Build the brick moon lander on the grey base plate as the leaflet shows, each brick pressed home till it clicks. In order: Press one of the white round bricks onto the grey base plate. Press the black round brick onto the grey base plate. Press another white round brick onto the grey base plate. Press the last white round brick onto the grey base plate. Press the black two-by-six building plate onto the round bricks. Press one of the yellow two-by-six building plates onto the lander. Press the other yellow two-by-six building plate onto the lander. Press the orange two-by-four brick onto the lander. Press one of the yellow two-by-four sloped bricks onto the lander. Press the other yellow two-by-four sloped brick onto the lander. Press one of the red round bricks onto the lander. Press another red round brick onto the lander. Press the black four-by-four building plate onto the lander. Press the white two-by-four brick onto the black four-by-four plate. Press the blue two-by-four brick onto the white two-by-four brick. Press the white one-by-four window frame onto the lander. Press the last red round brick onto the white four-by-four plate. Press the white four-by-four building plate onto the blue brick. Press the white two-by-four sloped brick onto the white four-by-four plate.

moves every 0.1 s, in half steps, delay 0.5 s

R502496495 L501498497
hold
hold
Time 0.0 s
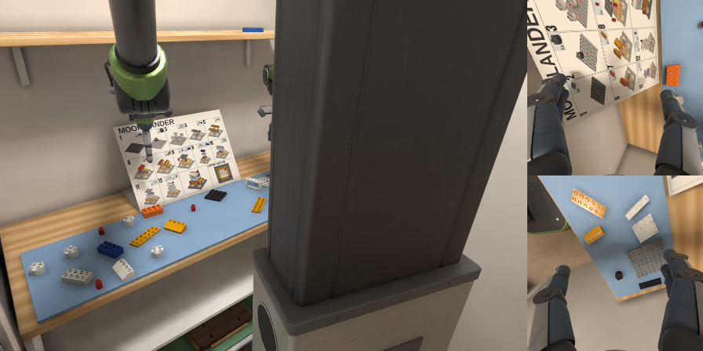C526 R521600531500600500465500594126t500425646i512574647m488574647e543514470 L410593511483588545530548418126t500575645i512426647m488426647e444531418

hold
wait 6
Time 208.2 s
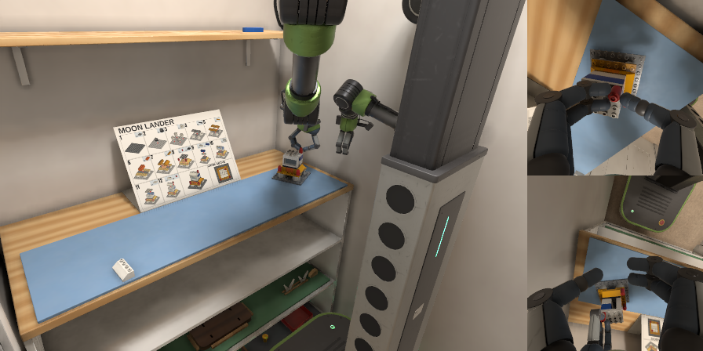C526 R581610538500600500454500411030t500476629i512523630m488523630e642572474 L544620571480598509588521458010t500514628i512487630m488488629e531557487

L356498400507458492500
L352500397507454492500
L352500397505452493500
L352500397505452493500
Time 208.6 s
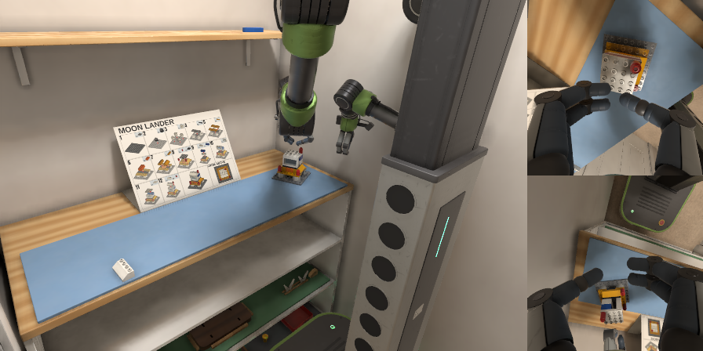C526 R581610538500600500454500411030t500476629i512523630m488523630e642572474 L532614562483598509593519469011t500515628i512486630m488486630e525565477

L352498397504452494500
L353500395504450494500
L354506392502450495500
L356516387499450494500
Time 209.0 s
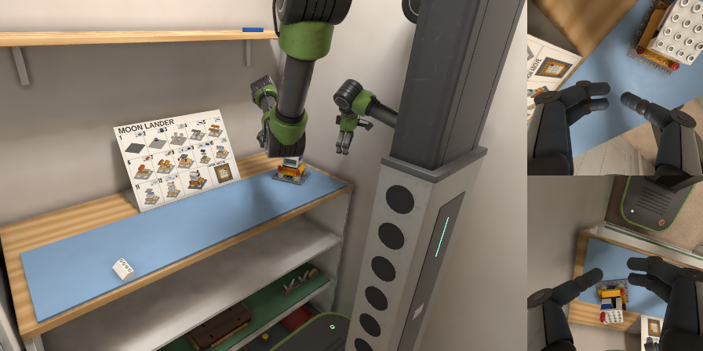C526 R581610538500600500454500411030t500476629i512523630m488523630e642572474 L507614546486599509599515494014t500516630i512485631m488485630e517573460

L359530383496452493500
L360542378494454492500
L363550378494456492500
L367554377495456489500
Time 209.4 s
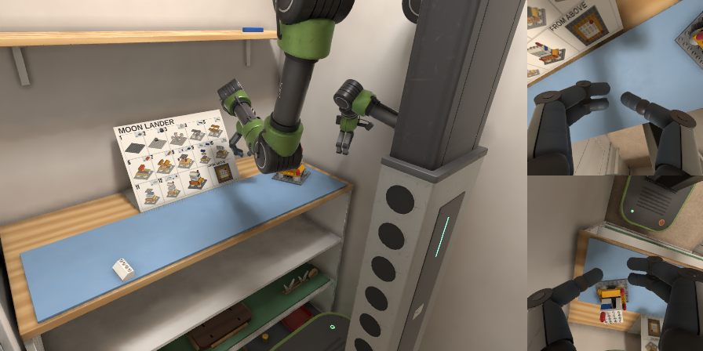C526 R581610538500600500454500411030t500476629i512523630m488523630e642572474 L486614532487599508598511518014t500516630i512485631m488485630e514576450

L368556378495456489500
L371556381497456490500
L378554391498460492500
L393550403499464494500
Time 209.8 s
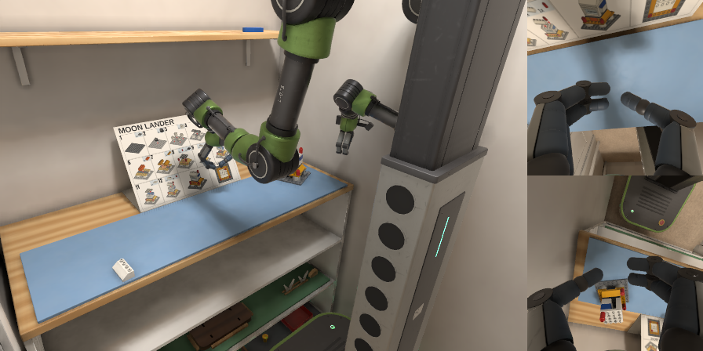C526 R580610538500600500454500411030t500476629i512523630m488523630e642572474 L460620510491600503588506547014t500516630i512485631m488485630e510578441

L422538429500474496500
L451524455499484498500
hold
L491504491
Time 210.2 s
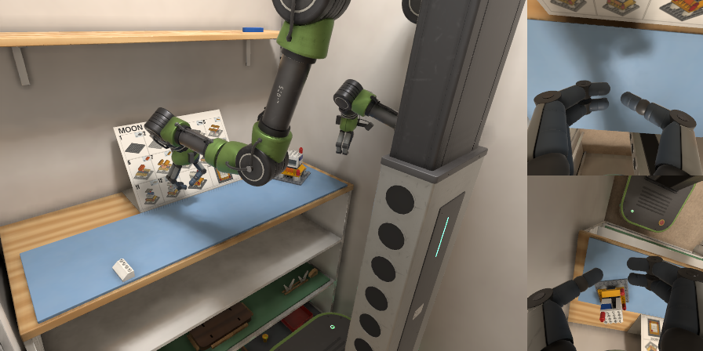C526 R580610538500600500454500411030t500476629i512523630m488523630e642572474 L441628493497600500576502565014t500516630i512485631m488485630e505577438

L499500498
hold
hold
hold
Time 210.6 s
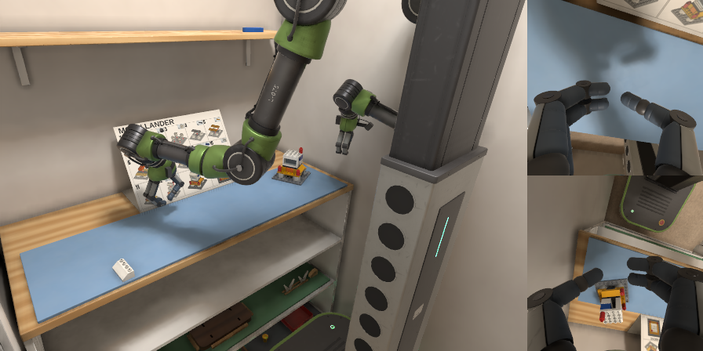C526 R580610538500600500454500411030t500476629i512523630m488523630e642572474 L428635481501600500566500575014t500516630i512485631m488485630e497575436

hold
L504498503
hold
hold
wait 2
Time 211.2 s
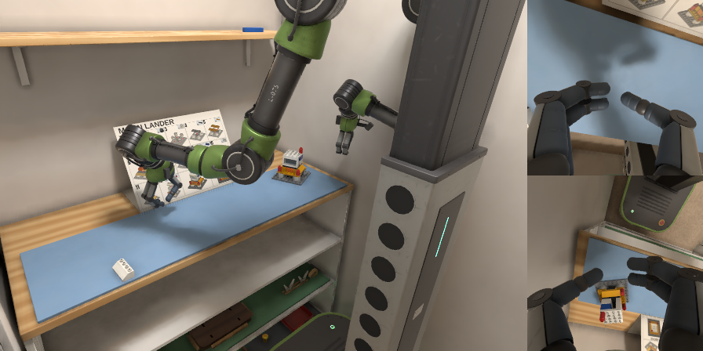C526 R580610538500600500454500411030t500476629i512523630m488523630e642572474 L428635481500600500566500575014t500516630i512485631m488485630e496575437

R502496499 L502494499
R502484499e498486501 L502482499e500484500
R502466499e498468501 L502466499e500468500
R502446499e496454502 L502446499e500452500
R502436499e496448502 L502436499e500446500
R502436499e496446502 L502436499e500446500
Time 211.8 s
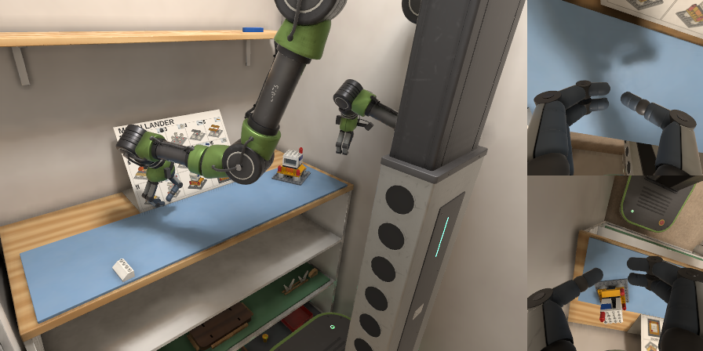C526 R580610538500600500454500411030t500476629i512523630m488523630e642572474 L428635482500600499566500575014t500516630i512485631m488485630e497575437

R504442498e498446501 L502440499e500446500
R504446498e498448501 L502444499e500446500
R502448499e498448501 L502448499e500448500
R502454499e500448500 L502454499e500446500
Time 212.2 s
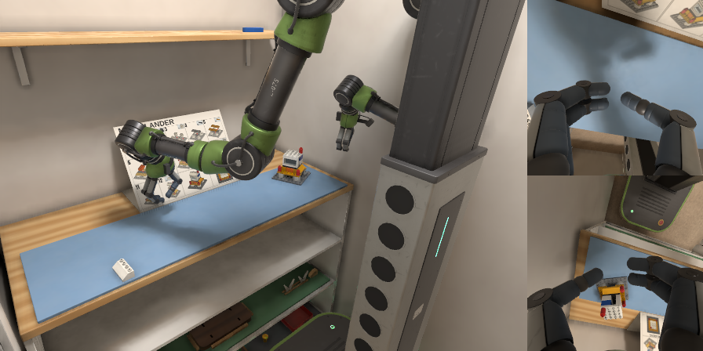C526 R580604538500600500454500411030t500476629i512523630m488523630e641566474 L428629482500600499566500575014t500516630i512485631m488485630e497569437

R502468499e502454499 L502468499e500454500
hold
hold
hold
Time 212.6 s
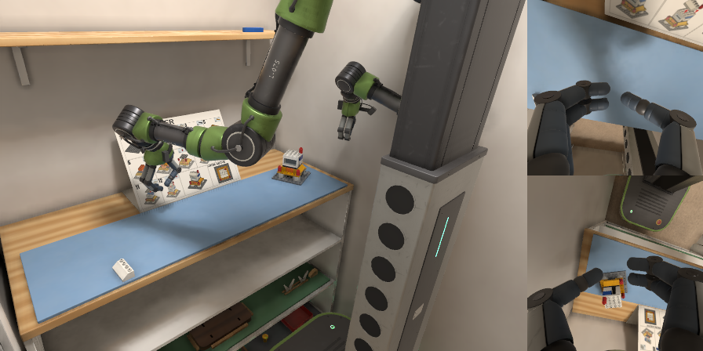C526 R580595538500600500454500411030t500476629i512523630m488523630e641560474 L428620482500600500566500575014t500516630i512485631m488485630e497562437

hold
L500498491
L497498477
L490502445501500502500
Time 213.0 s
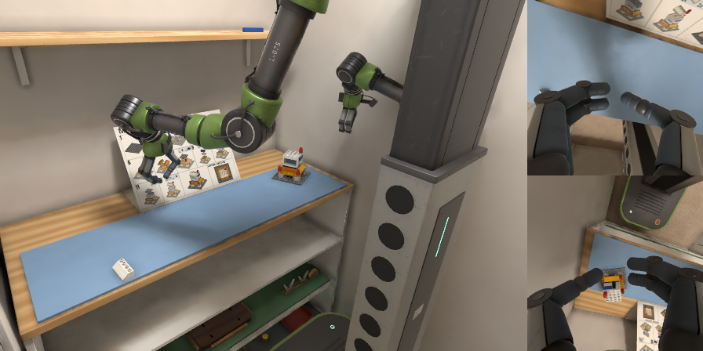C526 R580589538500600500454500411030t500476629i512523630m488523630e642552474 L428614482500600500566500575014t500516630i512485631m488485630e497555437

L480510411502502504500
L472526377503502505500
L469544357501502506500
L469558345498504505500
L470566343
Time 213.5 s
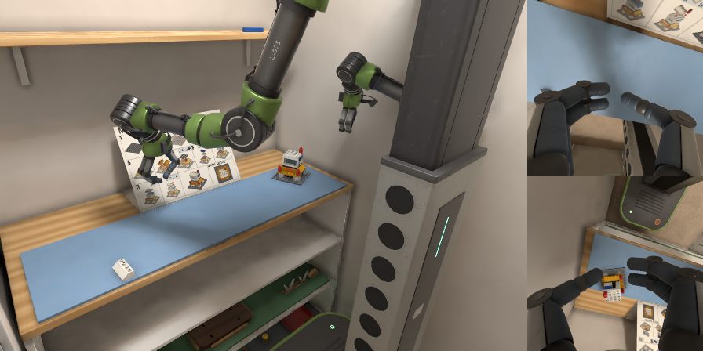C526 R580589538500600500454500411030t500476629i512523630m488523630e642552474 L428614480500600500566500575014t500516630i512485631m488485630e497555436

L473568343498506501500
L479568347497508499500
L486568361498510496500
L494562380499510494500
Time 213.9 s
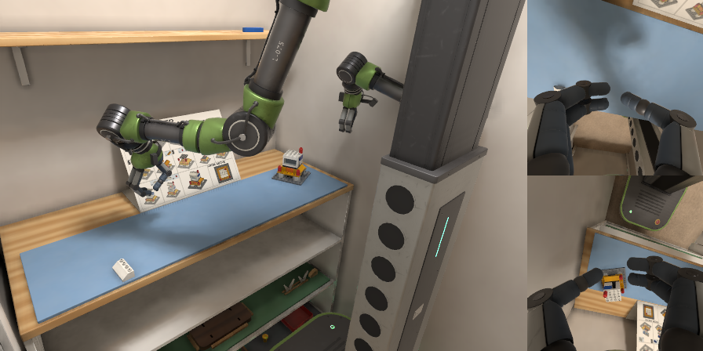C526 R580589538500600500454500411030t500476629i512523630m488523630e642552474 L423619460497600501567501575014t500516630i512485631m488485630e497555430

L497548414
L500530446
L500514473
hold
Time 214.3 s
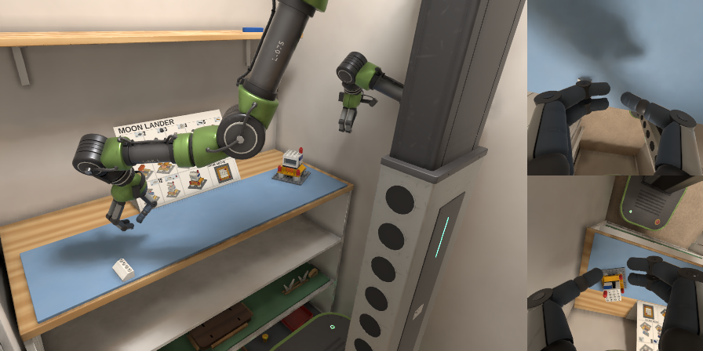C526 R580589538500600500454500411030t500476629i512523630m488523630e642552474 L418631435497600500569502572014t500516630i512485631m488485630e490553423

hold
hold
hold
L503508501
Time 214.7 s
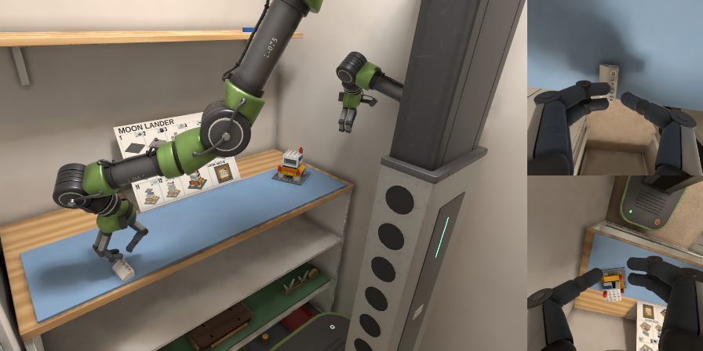C526 R580589537500600500454500411030t500476629i512523630m488523630e642552474 L417639421500600501572499570014t500516630i512485631m488485630e484550419

L503518501
L502526499499500498500
L502528499
L502524499
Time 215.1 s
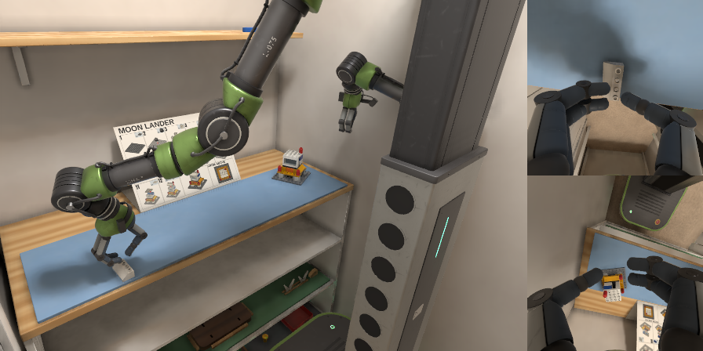C526 R580589538500600500454500411030t500476629i512523630m488523630e642552474 L417639420500600500572500570014t500516630i512485631m488485630e484550419

L503518501
hold
hold
L502500499
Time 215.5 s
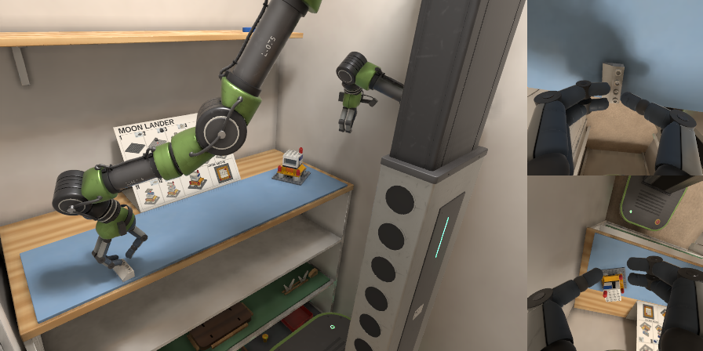C526 R580589538500600500454500411030t500476629i512523630m488523630e642552474 L417642420500600500572500570014t500516630i512485631m488485630e481549419

Lt500496500i500504500m500504500
Lt500495500i500505500m500505500
Lt500495500i500505500m500505500
Lt500495500i500505500m500505500
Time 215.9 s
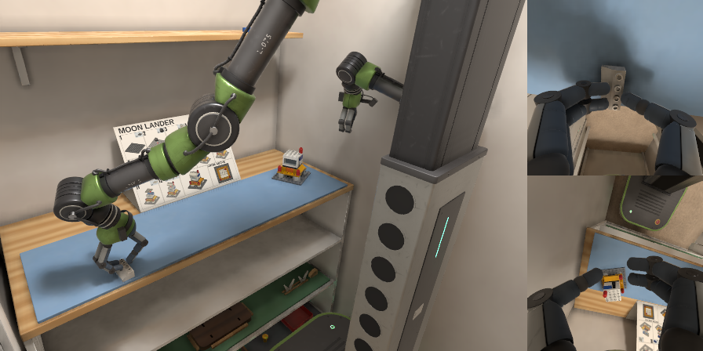C526 R580589538500600500454500411030t500476629i512523630m488523630e642552474 L417645420501600500572499570014t500516630i512485631m488485630e479547419

Lt500495500i500505500m500505500
Lt500495500i500505500m500505500
Lt500499499i500501499m500501499
Lt500497497i500502498m500502498
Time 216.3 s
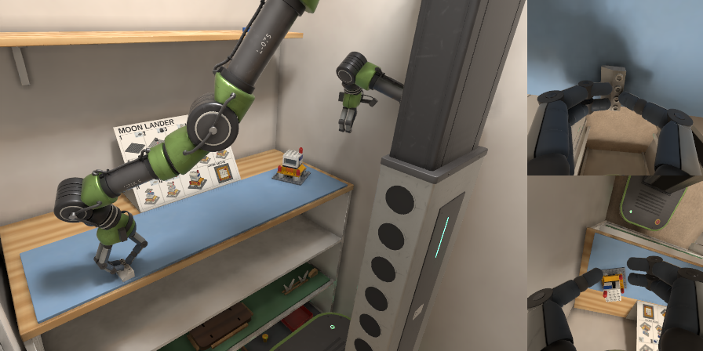C526 R580589538500600500454500411030t500476629i512523630m488523630e642552474 L417646420501600500572499570005t500512630i512489631m488489631e479547419

Lt500494495i500504497m500504497
hold
Lt500493496
hold
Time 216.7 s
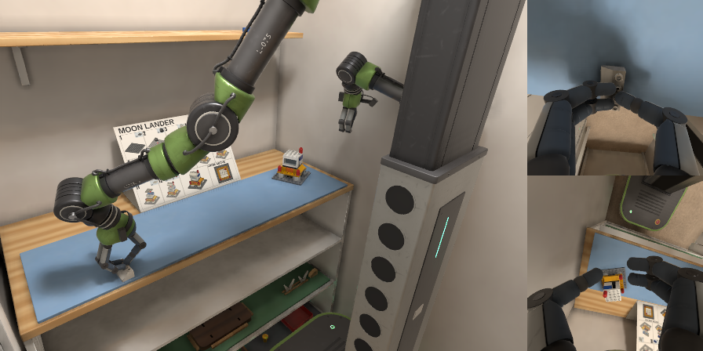C526 R580589538500600500454500411030t500476629i512523630m488523630e642552474 L417645420501600500572500570000t500509631i512492632m488492631e479547419

hold
L507492505
L515482517499498503500
L534466541499494503500
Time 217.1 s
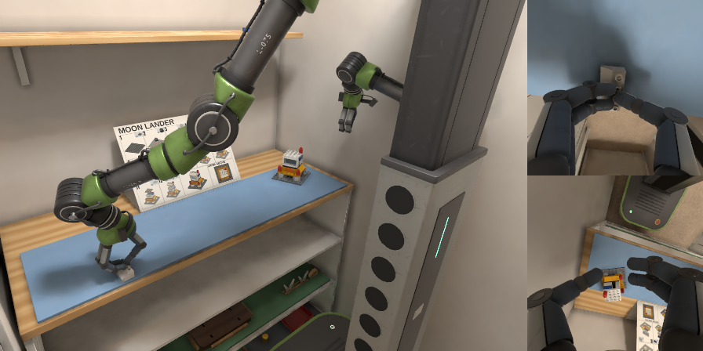C526 R580589538500600500454500411030t500476629i512523630m488523630e642552474 L417646420501600500572499570000t500509630i512492631m488492631e479547419

L555448569499490503500
L575436597500488504500
L590430614502488504500
L599428622502488504500
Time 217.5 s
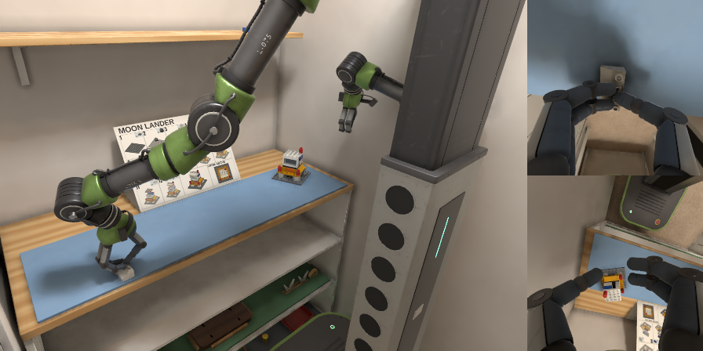C526 R580589538500600500454500411030t500476629i512523630m488523630e642552474 L418645421501600500572500570000t500509630i512492631m488492631e479547419

L603428625503492501500
R502500499 L606428626504496498500
L608430627
L612432630504504496500
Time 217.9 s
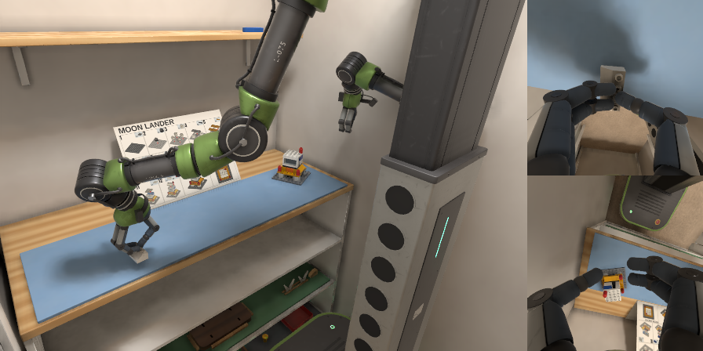C526 R580589538500600500454500411030t500476629i512523630m488523630e642552474 L428636435498600499567502574000t500509630i512492631m488492631e500556424

L615436632502506495500
L619450635502508495500
L620466637502508495500
L620482637503508496500
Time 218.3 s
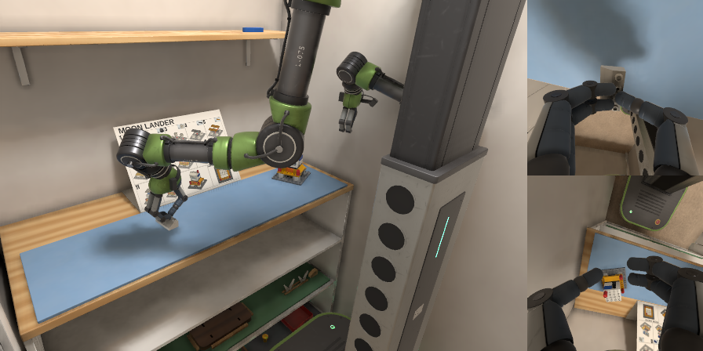C526 R580589538500600500454500411030t500476629i512523630m488523630e642552474 L444624455498600500565501576000t500509630i512492631m488492631e518560427

L619492639
L618498642
L618498642
L618500642504498498500
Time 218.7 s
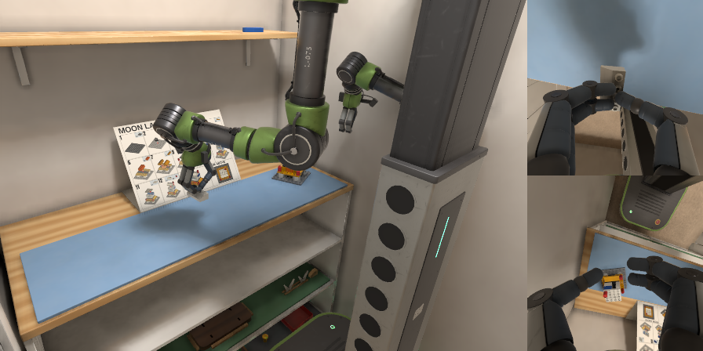C526 R581589538500600500454500411030t500476629i512523630m488523630e642552474 L463615477500600500568500574000t500509630i512492631m488492631e527560424

L619500644504494498500
L619500644504490498500
L619500644504486498500
L619500644504482498500
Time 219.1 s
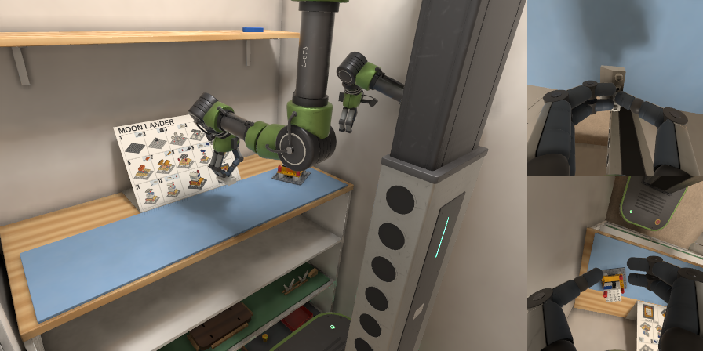C526 R581589538500600500454500411030t500476629i512523630m488523630e642552474 L482615500501600500569500572000t500509630i512492631m488492631e527560423

L619500644504478498500
L619498644504476498500
L618498642504472498500
L615498635504472498500
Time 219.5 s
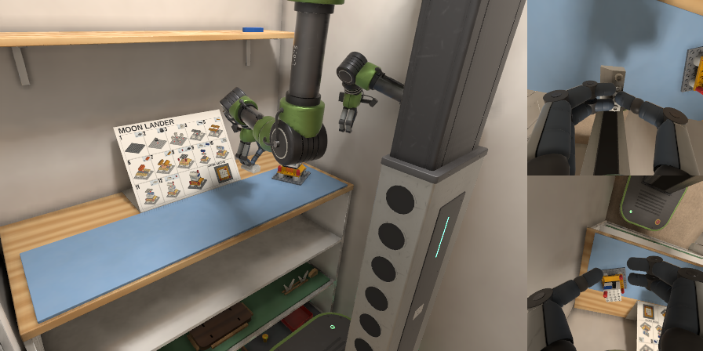C526 R581589538500600500454500411030t500476629i512523630m488523630e642552474 L501615523501600500566499575000t500509630i512492631m488492631e523560431

L606500626504472498500
L583504599504478500500
L559510569504484500500
L532514538
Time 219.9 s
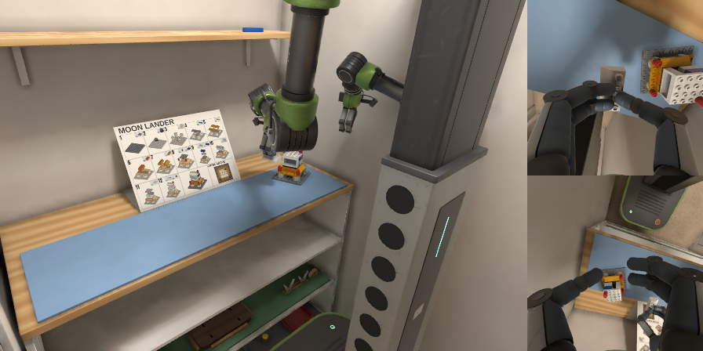C526 R581589538500600500454500411030t500476629i512523630m488523630e642552474 L519615546501600501556499583000t500509630i512492631m488492631e522558446

L514514515502494499500
hold
hold
hold
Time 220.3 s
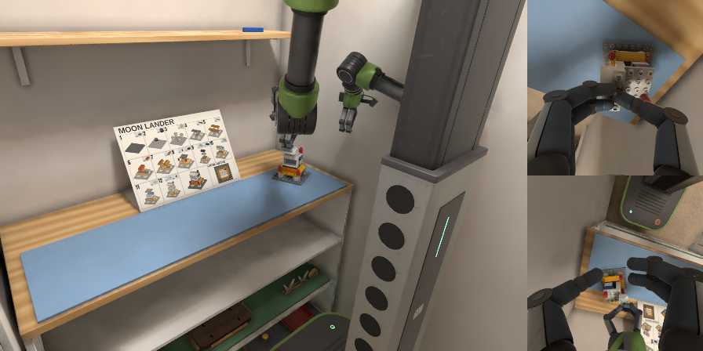C526 R581589538500600500454500411030t500476629i512523630m488523630e642552474 L534616564501600502544498590000t500509630i512492631m488492631e525553461

hold
hold
hold
L500500496
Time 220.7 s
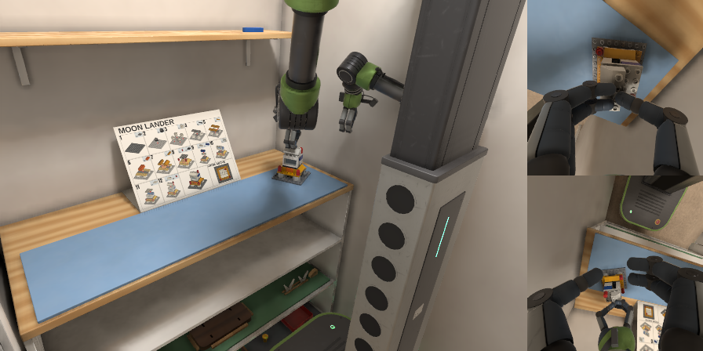C526 R581589538500600500454500411030t500476629i512523630m488523630e642552474 L536618566501600503542497591000t500509630i512492631m488492631e526552463

hold
hold
L498498496
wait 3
L499500498502500499500
L498500496504500498500
L498502496
L500502496
L501502497
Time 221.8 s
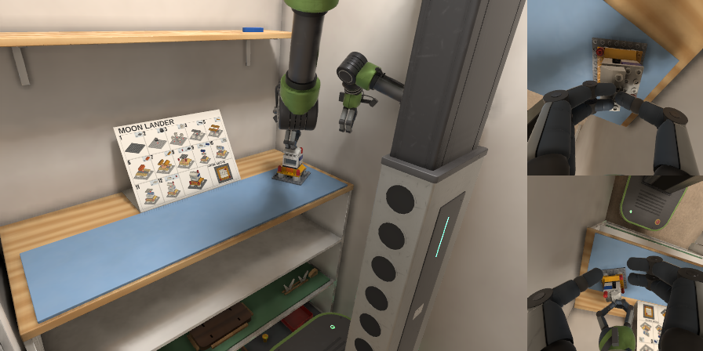C526 R581589538500600500454500411030t500476629i512523630m488523630e642552474 L536618566502600503542497591000t500509630i512492631m488492631e526552463

L501504497
L499504498
L499504498
L499504498
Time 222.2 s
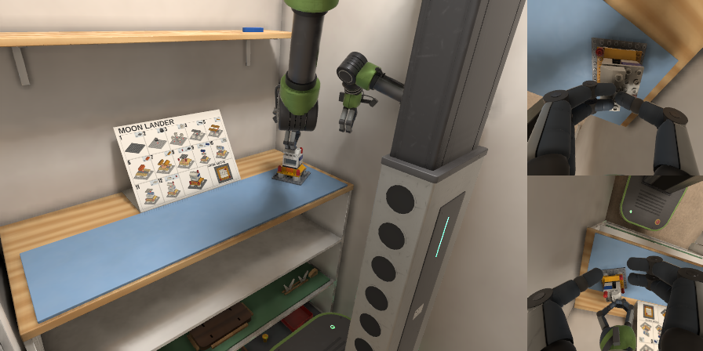C526 R581589538500600500454500411030t500476629i512523630m488523630e642552474 L536618566502600504542495591000t500509630i512492631m488492631e526552462

L500506496
L499512494
L497518490498500501500
L497524486
